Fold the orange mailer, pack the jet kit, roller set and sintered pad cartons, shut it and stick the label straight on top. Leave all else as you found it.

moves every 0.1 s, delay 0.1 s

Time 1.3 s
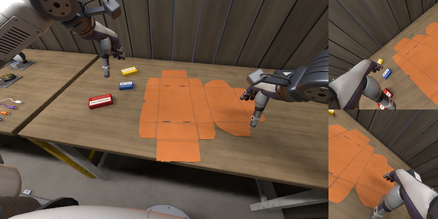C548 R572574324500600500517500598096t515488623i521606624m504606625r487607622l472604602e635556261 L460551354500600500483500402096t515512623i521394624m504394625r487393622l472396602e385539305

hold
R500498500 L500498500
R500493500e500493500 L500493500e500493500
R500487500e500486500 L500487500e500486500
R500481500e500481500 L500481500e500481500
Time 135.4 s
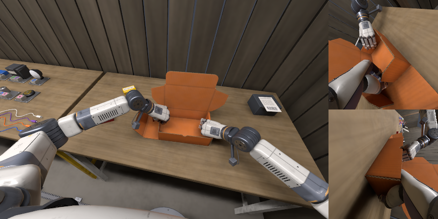C548 R557638347515572568402500521005t512532624i520551625m505552625r487554621l473576609e623600246 L499636357505593536401500515000t514457624i521449626m504451625r487449622l472447610e402590307

L499501500517500497500t502492497i500506498m500502499
L500501499517500498500t501500499i500503499m499500500
L500501500517500498500i500502499
L500501500517500497500t500499499
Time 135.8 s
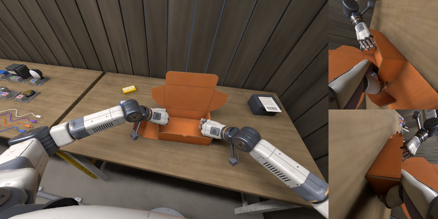C548 R557638347515572568402500521005t512532624i520551625m505552625r487554621l473576609e623600246 L499635357508581558401500514000t515459623i522449626m504451625r487449622l472447610e398593300

L499502500516500498500
L500501500510500499500m501500500
hold
L501501501
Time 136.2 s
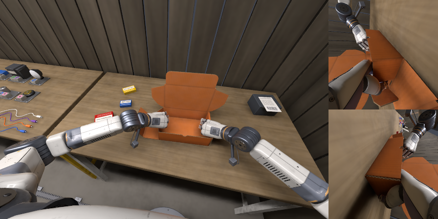C548 R557638347515572568402500521005t512532624i520551625m505552625r487554621l473576609e623600246 L499635357510571570401500514000t515459623i522449625m504451625r487449622l472447610e396596296

L501502501500500500500
hold
hold
L500483501
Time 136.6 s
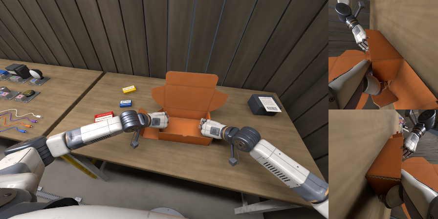C548 R557638347515572568402500521005t512532624i520551625m505552625r487554621l473576609e623600246 L499635357510570570401500514000t515459623i522449625m504450625r487449622l472447610e396597295

L500466502499500499500t501497500i499503499
L499462503496500496500
L496468505493500493500
L487479509490500490500
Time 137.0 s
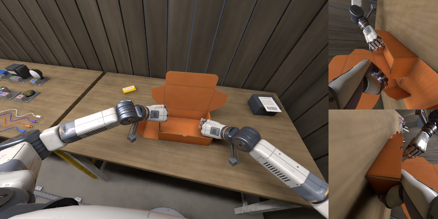C548 R557638347515572568402500521005t512532624i520551625m505552625r487554621l473576609e623600246 L498620358514573566401507514000t515459624i521449625m504450625r487449622l472447610e393590299

L478489513489500488500t501497499
L474497516489499488500
L474504516489499488500
L479515516491499490500i500503499
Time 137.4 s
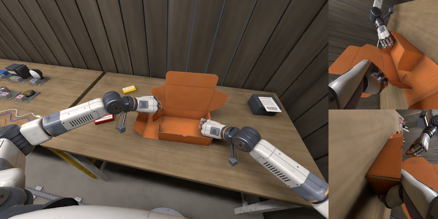C548 R557638347515572568402500521005t512532624i520551625m505552625r487554621l473576609e623600246 L489618362526579556403523511000t515458624i521449625m504450625r487449622l472447610e386583297

L486525514494500493500
L497525508
L505519501
L511510493496497502500
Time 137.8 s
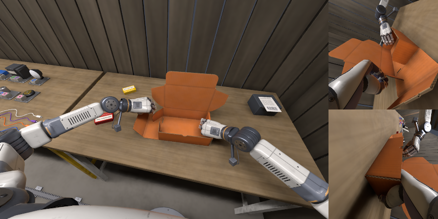C548 R557638347515572568402500521005t512532624i520551625m505552625r487554621l473576609e623600246 L485627366533580550406532509000t515458624i521449626m504450625r487449622l472447610e386586294

L514503487492493503500
L517498487491492503500
L519499489491492502500
L520499492491490501500
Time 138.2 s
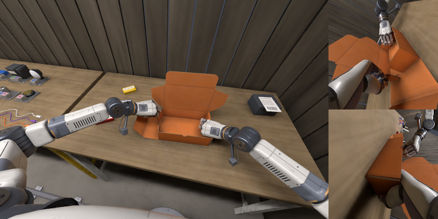C548 R557638347515572568402500521005t512532624i520551625m505552625r487554621l473576609e623600246 L492628361524587543404529495000t515458624i521449626m504450625r487449622l472447610e388585297

L518500495491488500500t500498499
L516500498492486498500
L516500499492485496500
L515500501493485495500
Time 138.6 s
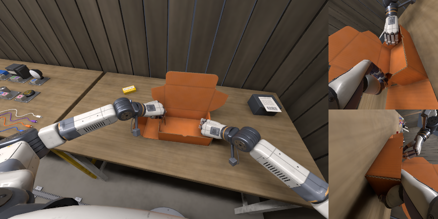C548 R557638347515572568402500521005t512532624i520551625m505552625r487554621l473576609e623600246 L499628359519591536408530473000t515459624i521449625m504450625r487449622l472447610e395592298

L514500503495486495500
L513501503498486495500
L512502503500485494500
L511502504501484493500
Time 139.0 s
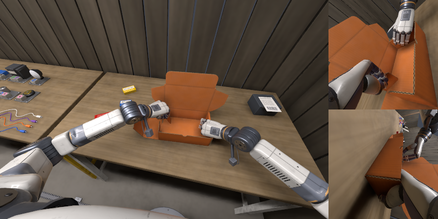C548 R557638347515572568402500521005t512532624i520551625m505552625r487554621l473576609e623600246 L504628359519591536419535453000t515459624i521449625m505451625r487449622l472447610e402603295

L511501505502485493500
L511501506503485494500t501496499
L510502506503486495500
L506502504502491497500
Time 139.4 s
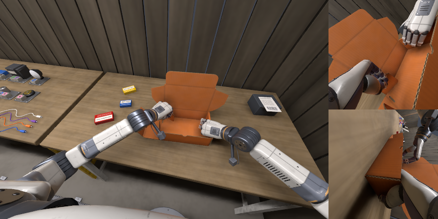C548 R557638347515572568402500521005t512532624i520551625m505552625r487554621l473576609e623600246 L508628361519588543436545438000t515459624i521449625m505451625r487449622l472447610e412615288

L502501502501498500500
L497500499499506503500
L492500497498513505500t500497499
L490499497497516507500
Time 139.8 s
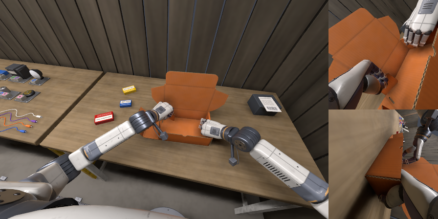C548 R557638347515572568402500521005t512532624i520551625m505552625r487554621l473576609e623600246 L507628361519589541431542442000t515458624i521449625m505450625r487449622l472447610e409612290

L489499497497516507500
L489499498498516507500
L489499498499516507500
L488499499501516506500
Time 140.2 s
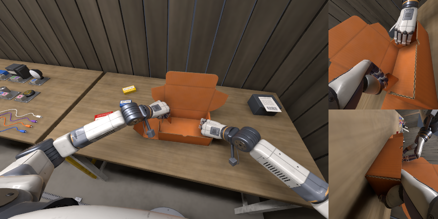C548 R557638347515572568402500521005t512532624i520551625m505552625r487554621l473576609e623600246 L502627359519592535414533460000t514458624i521449625m505450625r487449622l472447610e399598297

L486499500504516505500
L486496501507515505500e482472505
L486492502508515504500
L487485503507512502500
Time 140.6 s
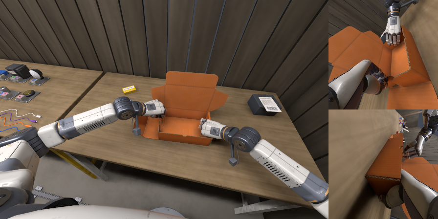C548 R557638347515572568402500521005t512532624i520551625m505552625r487554621l473576609e623600246 L496625359520590539406529484000t514458624i521449625m504450625r487449622l472447610e391586299

L487479504505509500500
L487476502500508497500
L486478500495507493500
L484483500493506490500
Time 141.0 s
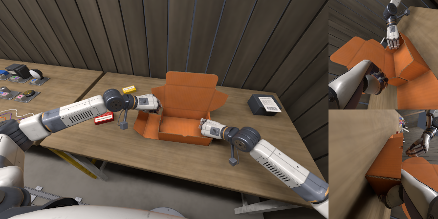C548 R557638347515572568402500521005t512532624i520551625m505552625r487554621l473576609e623600246 L490615359529588537406533496000t514458624i521449625m504450625r487449622l472447610e385578298

L482488501492507488500
L481493501492508487500
L480495501492508487500
L480496500492508487500
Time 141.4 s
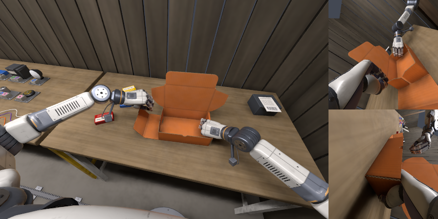C548 R557638347515572568402500521005t512532624i520551625m505552625r487554621l473576609e623600246 L482611359548584523413550501000t514458624i521449625m504450625r487449622l472447610e382580292

L480497501492507487500
L480498501492507487500
L480499501492508487500t501498499
L480499501491508487500
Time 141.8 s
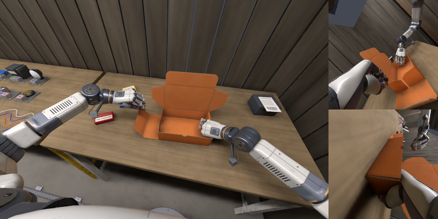C548 R557638347515572568402500521005t512532624i520551625m505552625r487554621l473576609e623600246 L473609358566575508425566503000t514459624i521449625m504450625r487449622l472447610e383585289

L481499501492507489500e509514501
L489499501495505493500
hold
L501500501500500500500
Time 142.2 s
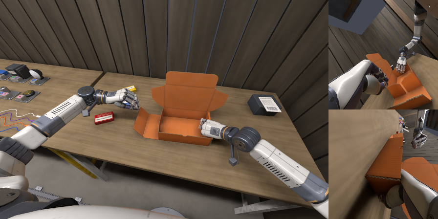C548 R557638347515572568402500521005t512532624i520551625m505552625r487554621l473576609e623600246 L468608358575567497433575503000t515459623i521449625m504450625r487449622l472447610e385589289

hold
Li500502500r500499500l500499500
Lt500510503i501489503m499491503r499489503l498490502
Lt500529504i501468503m499463504r499466505l496469501
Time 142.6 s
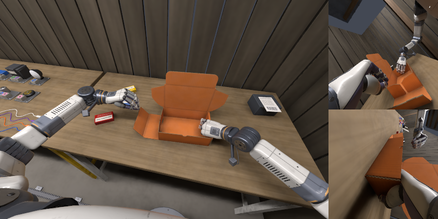C548 R557638347515572568402500521005t512532624i520551625m505552625r487554621l473576609e623600246 L468608358574567498433574503000t515460624i522447626m504449626r487447622l472445610e385589289

Lt500544501i501455500m500451501r498453501l499457496
Lt501539498i499457496m500455497r501463499l502462492
Lt501528496r502480497
Li499485496r502489497l502490495
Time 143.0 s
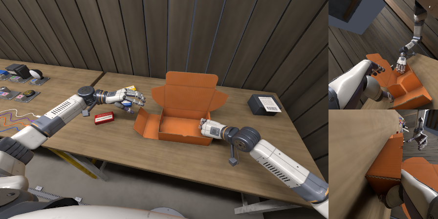C548 R557638347515572568402500521005t512532624i520551625m505552625r487554621l473576609e623600246 L468608358574567498433574503085t515502626i522403627m504400627r486402624l471402606e385589289

Lt500507498r501492497
Lr500495498
L500504502
L498517506e509513501
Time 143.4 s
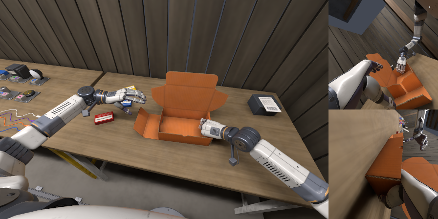C548 R557638347515572568402500521005t512532624i520551625m505552625r487554621l473576609e623600246 L468608358574567498433574503096t515512623i521394624m504394625r488393622l472396602e385589289

L498532509e517522502
L507542506e519522503
L518542501
L530532497
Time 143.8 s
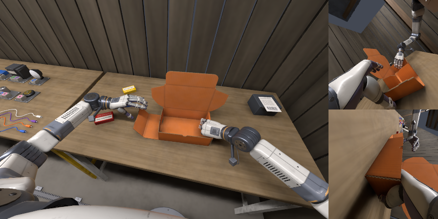C548 R557638347515572568402500521005t512532624i520551625m505552625r487554621l473576609e623600246 L471624360575567497433575503096t515512623i521394624m504394625r488393622l472396602e393598290

Rt501517494i500493497m499496498r501498499 L536521496
L528510497
L516503499
L510500500
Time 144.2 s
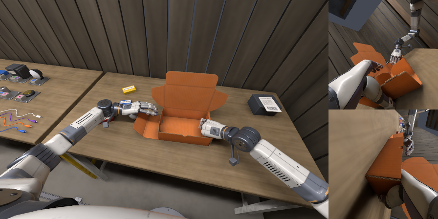C548 R557638347515572568402500521005t512532624i521551625m504553625r488554621l473576609e623600246 L482629358574567497433574503096t515512623i521394624m504394625r488393622l472396602e398603291

L508500500
L505500500
L503499501
L503490501500501499500e497495502
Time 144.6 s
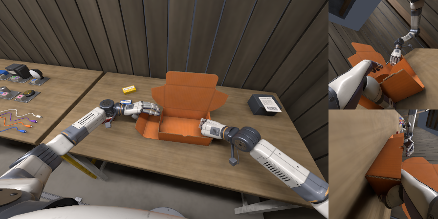C548 R557638347515572568402500521005t512532624i521551625m504553625r488554621l473576609e623600246 L484629358574567498433574503096t515514622i521394624m504394625r488393622l472396602e399603291

L504481500e495493504
L506477499499502498500t500497501e497494504
L509477499499502497500e500496504
L512478499500502497500t500496501e502497505
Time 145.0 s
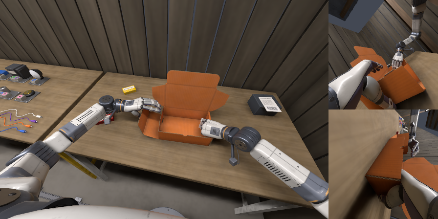C548 R557638347514572568402500521005t512532623i521551625m504553624r488554621l473576609e623600246 L486620357576565495435576504096t515515622i521394624m504394625r488393622l472396602e397600293

L515480498500503497500t500495501e504499506
L519483497500503497500t500494502
L521486498499502497500t501494502
L523488498499502497500t501494502
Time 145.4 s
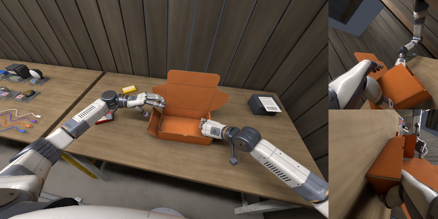C548 R557638347514572568402500521005t512532623i521551625m504553624r488554621l473576609e623599246 L494611356578562492438578507096t514513622i521394624m504394625r487393622l472396602e400600296

L523491498499502498500t501494501
L525494497500503497500
L524497497500503497500t501495501
L515500499t501497501
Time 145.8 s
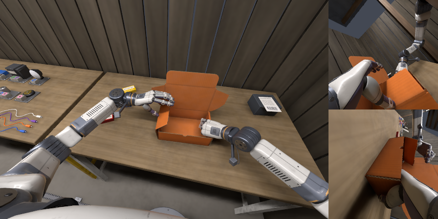C548 R557638347515572568402500521005t512532623i521551625m504553624r488554621l473576609e623600246 L504608354580559489441581509096t515509623i521394624m504394625r487393622l472396602e406602299

L505501500499500499500
L496503501499500495500e500503496
L491504502499500491500t502496501
L490506503498500489500e508515489
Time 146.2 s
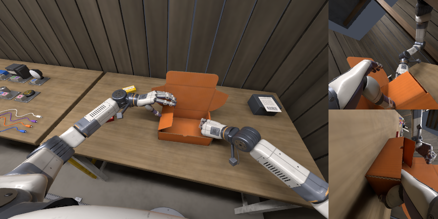C548 R557638347515572568402500521005t512532623i521551625m504552624r488554621l473576609e623600246 L503608354584554488447584508096t515508624i521394624m504394625r488393622l472396602e407604298

L492509502498500489500e514520488
L495511502498500489500e516519489
L497513501498500490500e517517491
L501512501499500494500t502505499e513511494
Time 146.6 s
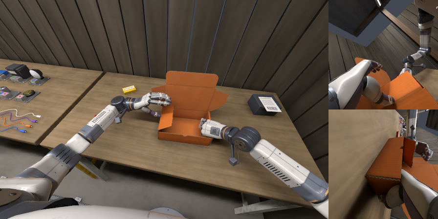C548 R557638347515572568402500521005t512532623i521551625m504552624r488554621l473576609e623600246 L499610355591539487461592506090t516500625i521394624m504394625r487393622l472396602e413611294

Rm501496498r500499500 Lt502509498
Lt502509499
Lt502510498
L505505500t502504500
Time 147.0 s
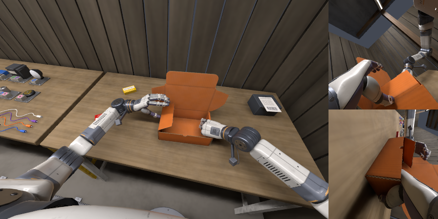C548 R557638347515572568402500521005t512532623i521551625m504552624r488554621l473576609e623600246 L499611355592538488462592506094t517503624i521394624m504394625r487393622l472396602e414612293

L504504500499500499500t501504499
hold
Lt501505499
Lt501503500
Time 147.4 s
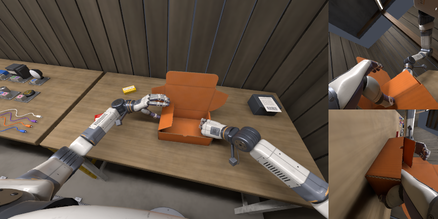C548 R557638347515572568402500521005t512532623i521551625m504552624r488554621l473576609e623600246 L499611355592538488462592506095t517504624i521394624m504394625r487393622l472396602e414612293

hold
Lt501502500
Lt500503499
hold
Lt500502500
Lt500501500
hold
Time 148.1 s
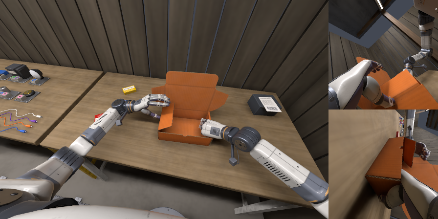C548 R557638347515572568402500521005t512532623i521551625m504552624r488554621l473576609e623600246 L499611355592538488462593506096t516505624i521394624m504394625r487393622l472396602e414612293

Lt500502499
Lt500501500
Lt501500500
Lt500501500
Lt500502499
hold
Rt502517494r500498499 Lt500502500
Lt500502500
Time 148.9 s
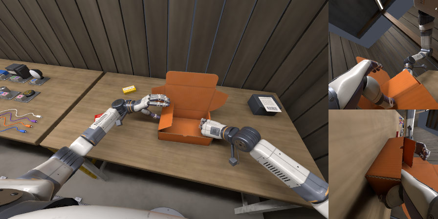C548 R557638347515572568402500521005t512532623i521551625m504552624r488554621l473576609e623600246 L500612355592538488463593506096t516506623i521394624m504394625r487393622l472396602e414612293

hold
hold
hold
hold
Lt500501500
hold
hold
Lt499500500
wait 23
Rt503517494
hold
hold
L502501501
L499497501
L496494502e501501499
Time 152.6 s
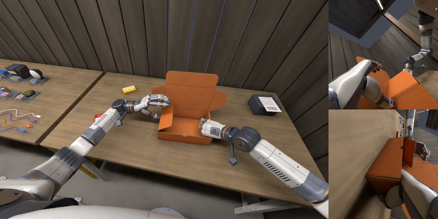C548 R557638347515572568402500521005t512532623i521551625m504552624r488553621l473576609e623600246 L499611355592538487463593505096t516508623i521394624m504394625r487393622l472396602e414612293

L496498502e505504498
L499505502e507505498
L501508501
L504506501
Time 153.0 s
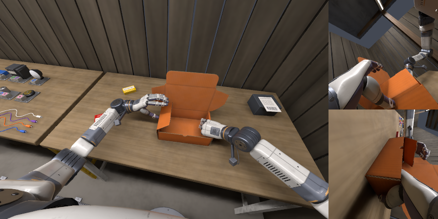C548 R557638347515572568402500521005t512532623i521551625m504552624r488553621l473576609e623600246 L498612355592537487463593505096t515508623i521394624m504394625r487393622l472396602e415614292

L506503500
L506501500
hold
Lt501500500
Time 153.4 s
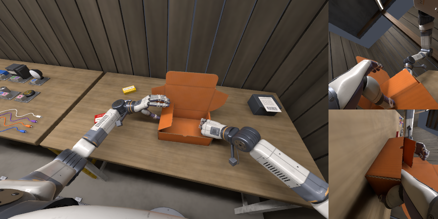C548 R557638347515572568402500521005t512532623i521551625m504552624r488553621l473576609e623600246 L500612355592538487463593505096t515508623i521394624m504394625r487393622l472396602e416614292

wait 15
L499504502t500490503i500505501m500506500r500506500l500504502
L497508502t500489502i500512501m500512500r500512500l500509505
L497509502t500486501i500514501m500512500r500512500
L499507501i500512500m500512500r500512500l501506503
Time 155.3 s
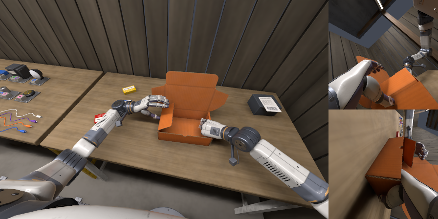C548 R557638347515572568402500521005t512532623i521551625m504552624r488553621l473576609e623600246 L498614355592538487463593505082t515500625i521403626m504402625r488402622l472402605e416614292

L500505501t500499500i500501500m500501500r500506500l501505502
Lt500487500i500507500m500505500r500506500l501506502
Lt501473497i499514499m500508499l500505502
Lt502464494i499520499m500512499
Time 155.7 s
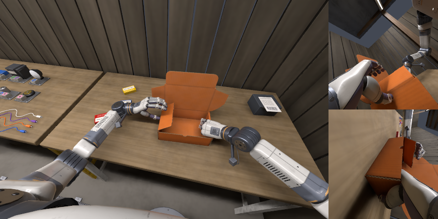C548 R557638347515572568402500521005t512532623i521551625m504552624r488553621l473576609e623600246 L498616355592538487463593505065t515491625i521412626m504409625r488411622l473409608e417614292

L502501501t502472494i500515499m500511499
Rt502516495i499491497 Lt501518501i501491501m500498501
Lt500530502i501486501m500494501
Lt500535501
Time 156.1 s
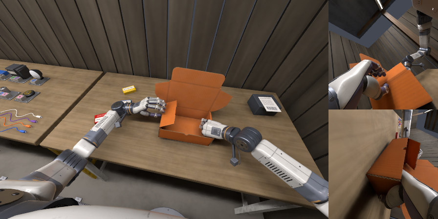C548 R558638347513572568402499520005t513532623i520551625m504552624r488553621l473576609e624599246 L497616355592538487463593506043t515477624i521422626m504418625r488413622l472411609e416614292

Lt500505500i500504499m500504500r500504500l500502500
Ri500494498m500497499 L502503501500500501500t500498500i500503500m500505500r500505500l500503500
L501504501500500504500i500504500m500505500r500505500l500503500
L501505502501500507500t500496500i500505500m500505500r500505500l500504500
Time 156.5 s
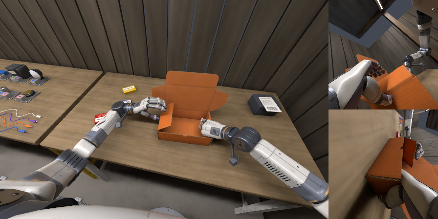C548 R557638347515572568402500521005t512532624i520551625m504552624r488553621l473576609e623600246 L498617355591539487462592506061t515495624i521419626m504418626r488417622l473414609e416614292

L502505502501500510500t500495500m500505500r500505500l500504500
L504506502502500512500t500495500i500505500m500505500r500505500l500504500
L505508501502500515500t499495500i500505500m500505500r500505500l500504500
L505510501502500516500t499501500i500505500m500505500r500505500l500504500
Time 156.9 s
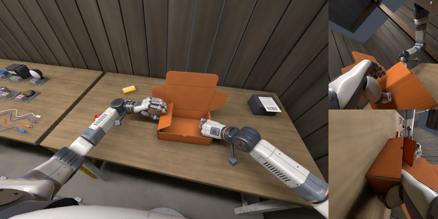C548 R557638347515572568402500521005t512532624i520551625m504552625r488553621l473576609e623600246 L498619355585551488450586507052t516490624i521424626m504423626r488422622l473418609e414612293

L505512501502500518500i500506500m500505500r500505500l500504500
Rt502517495i500493497 L504513501502500518500i500506500m500506500r500505500l500504500e489485510
L504513502503500518500t500496500i500502500m500501500r500507500l500506500
L503514502503500519500t501490500i500503499m500501499l500509500
